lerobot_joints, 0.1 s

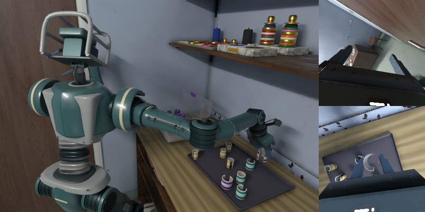R joints 90 113 -92 81 -100 64 24, 241 -770 142, 25 -35 -90, -80 -60 1, 44. L joints 67 -16 -1 115 44 110 108, 243 329 451, -49 75 -44, 45 -22 -87, 110. Torso joints 348. Base. Camera -659 -573 667, 88 30 -36, 32 -95 1
{"right_j1.pos": 89.7, "right_j2.pos": 113.5, "right_j3.pos": -92.4, "right_j4.pos": 81.4, "right_j5.pos": -99.9, "right_j6.pos": 63.8, "right_j7.pos": 23.7, "right_grip.pos": 40, "left_j1.pos": 66.8, "left_j2.pos": -15.6, "left_j3.pos": -0.5, "left_j4.pos": 115.3, "left_j5.pos": 43.6, "left_j6.pos": 110.3, "left_j7.pos": 107.6, "left_grip.pos": 100, "t1.pos": 348.1, "forward.pos": 0.0, "left.pos": 0.0, "turn_left.pos": 0.0}

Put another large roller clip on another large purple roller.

{"right_j1.pos": 89.2, "right_j2.pos": 113.9, "right_j3.pos": -88.5, "right_j4.pos": 91.3, "right_j5.pos": -103.5, "right_j6.pos": 69.1, "right_j7.pos": 33.0, "right_grip.pos": 35, "left_j1.pos": 67.1, "left_j2.pos": -15.7, "left_j3.pos": -0.4, "left_j4.pos": 115.1, "left_j5.pos": 43.5, "left_j6.pos": 110.2, "left_j7.pos": 107.5, "left_grip.pos": 100, "t1.pos": 346.7, "forward.pos": 0.0, "left.pos": 0.0, "turn_left.pos": 0.0}
